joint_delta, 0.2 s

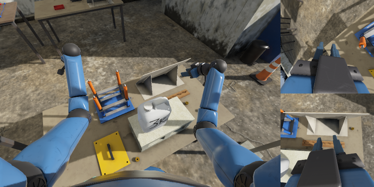R joints 18 31 88 32 -88 -50, 695 -295 320, 57 37 -73, 61 -79 8, 38. L joints 11 39 85 -24 -95 -51, 685 429 361, 34 47 -81, -41 -70 -58, 28. Torso joints 714. Base. Head 0 54. Camera 103 0 910, 58 0 -81, 0 -100 0

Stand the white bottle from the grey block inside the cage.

R501499502501499500500 L500499504501498499500 B498500498
